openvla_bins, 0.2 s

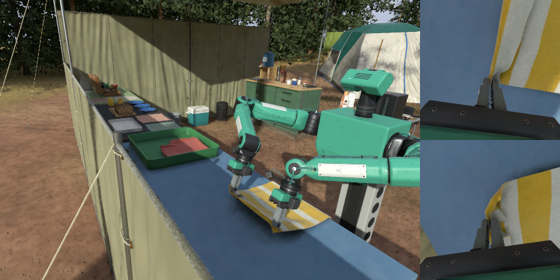R 103 207 1105, -30 94 16, 81 16 57, 6. L 233 290 894, -30 94 16, 81 16 57, 5. Base. Camera 670, 3 -94 -34

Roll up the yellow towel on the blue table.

102 145 118 124 124 136 16 103 145 118 123 125 136 16 128 128 128
